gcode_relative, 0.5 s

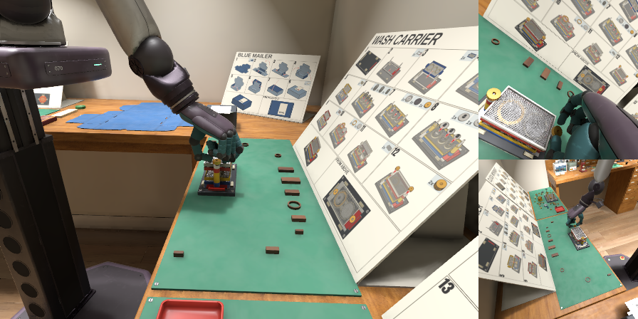R 525 -51 949, 0 0 -100, 99 17 0, 9, tips 18 31 106, 19 64 108, 6 44 72, -10 40 64, -22 40 58. Base. Camera 690 -547 1186, -21 89 -39, 97 24 3

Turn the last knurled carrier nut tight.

G91 G1 X0.0 Y0.0 Z0.0 A0.0 B0.0 C0.0 S0.0
M100 (thumb) -5.3 7.8 -0.5
M100 (index) 4.5 -9.2 -1.5
